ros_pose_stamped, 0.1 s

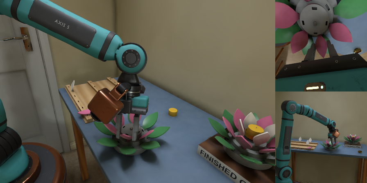R 421 -466 79, -22 -21 -95, 66 -75 1, 38. Camera 204 -792 406, 56 71 -42, 79 -61 2
pose: {position: {x: 0.4214, y: -0.4665, z: 0.0787}, orientation: {x: 0.925, y: 0.347, z: -0.144, w: 0.060}}
gripper: {position: 0.0378}

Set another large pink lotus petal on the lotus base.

pose: {position: {x: 0.4220, y: -0.4660, z: 0.0712}, orientation: {x: 0.925, y: 0.347, z: -0.144, w: 0.060}}
gripper: {position: 0.0358}
